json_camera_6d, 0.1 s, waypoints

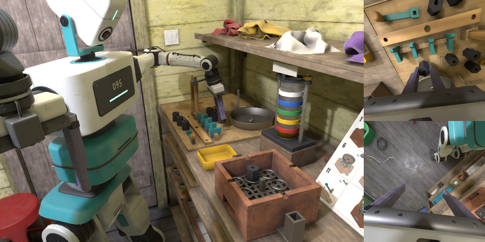R -212 133 403, 7 91 40, 61 -36 71, 128. L 190 -28 1243, 28 87 42, -18 -38 91, 33. Base. Camera 1403, -7 -92 -40
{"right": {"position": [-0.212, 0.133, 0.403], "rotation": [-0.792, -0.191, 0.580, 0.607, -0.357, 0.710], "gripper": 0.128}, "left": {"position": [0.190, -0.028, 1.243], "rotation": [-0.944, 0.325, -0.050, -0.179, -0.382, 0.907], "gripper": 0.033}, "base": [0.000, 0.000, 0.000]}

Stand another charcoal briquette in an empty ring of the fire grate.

{"right": {"position": [-0.211, 0.133, 0.403], "rotation": [-0.792, -0.192, 0.580, 0.607, -0.357, 0.710], "gripper": 0.128}, "left": {"position": [0.211, -0.032, 1.169], "rotation": [-0.944, 0.326, -0.049, -0.179, -0.382, 0.906], "gripper": 0.022}, "base": [0.000, 0.000, 0.000]}
